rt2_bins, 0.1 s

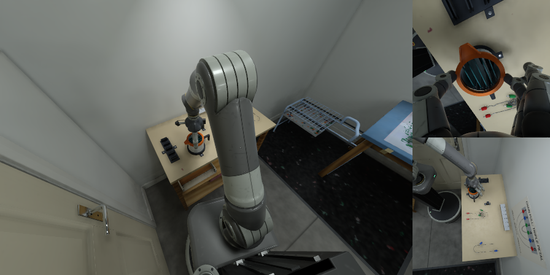R 565 66 110, 2 1 -100, 99 -15 2, 101, tips 0 -65 176, 30 98 176, 0 59 178, -30 97 176. Camera 14 137 777, 62 -16 -77, -25 -97 0

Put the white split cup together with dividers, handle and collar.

0 128 128 126 128 128 128 111 128 128 128 128 128 128 128 128 128 128 128 128
